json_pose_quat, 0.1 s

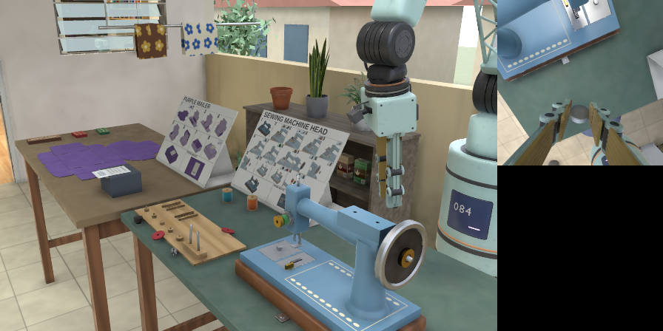R 527 17 212, -18 0 -98, -52 -85 9, 37. Base. Camera 1348 634 610, -54 -78 -32, -82 57 -1
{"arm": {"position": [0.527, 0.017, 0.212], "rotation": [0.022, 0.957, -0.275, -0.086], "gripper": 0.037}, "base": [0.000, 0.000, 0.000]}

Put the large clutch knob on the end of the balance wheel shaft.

{"arm": {"position": [0.531, 0.058, 0.215], "rotation": [0.051, 0.982, -0.162, -0.081], "gripper": 0.025}}
